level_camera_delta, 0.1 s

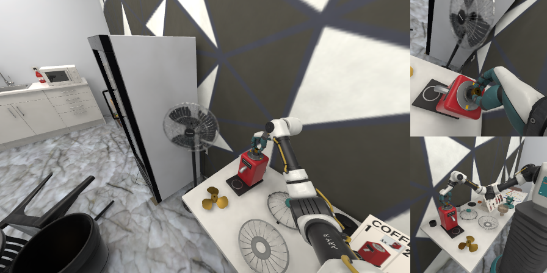R 282 476 569, 0 100 0, -43 0 90, 14, tips 15 34 124, 24 63 125, 6 62 125, -9 40 58, -21 40 53. Base. Camera 725, 0 57 82, 100 0 0

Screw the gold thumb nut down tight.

R500499500500555501486t502521492i498488496m500490496r499501499l500501499 B500500500
